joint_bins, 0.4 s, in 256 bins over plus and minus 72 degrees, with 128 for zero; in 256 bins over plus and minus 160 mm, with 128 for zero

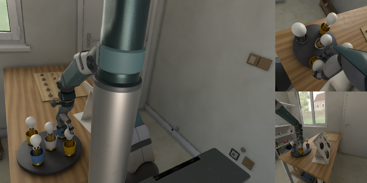R joints -5 34 97 49 -13, 536 45 157, -57 -18 -80, 76 24 -60, 38, tips 16 19 124, 22 72 125, 5 72 125. Torso joints 614. Base. Camera -235 280 796, 71 -55 -44, -55 -82 14

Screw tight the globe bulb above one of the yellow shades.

133 124 136 125 207 62 128 128 128 128 128 128 128 128 128 128 128 128 128
